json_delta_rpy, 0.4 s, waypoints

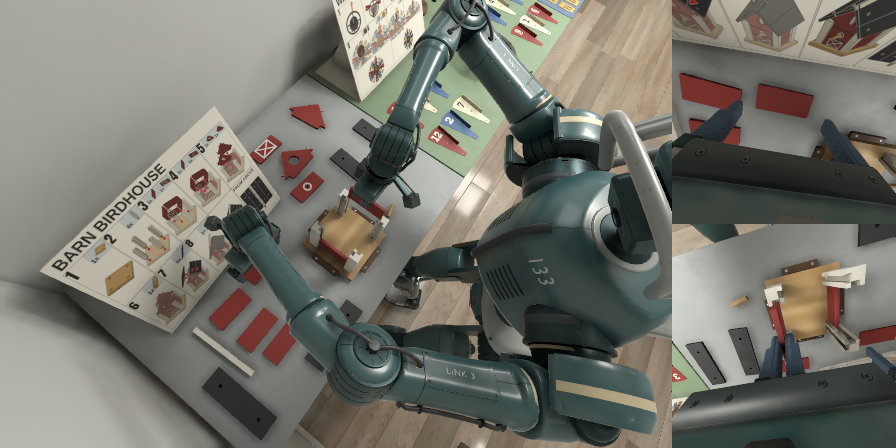R 377 -99 166, 0 0 -100, 41 91 0, 7. L 593 70 69, 0 0 -100, -41 -91 0, 110. Base. Camera 443 249 819, -1 -38 -92, -97 -21 10

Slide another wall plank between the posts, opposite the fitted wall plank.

{"right": {"position": {"x": -0.1, "y": 0.1, "z": -55.2}, "rotation": {"roll": -0.5, "pitch": 0.2, "yaw": 0.0}, "grip": 0.00}, "left": {"position": {"x": -0.2, "y": 0.1, "z": 0.1}}}
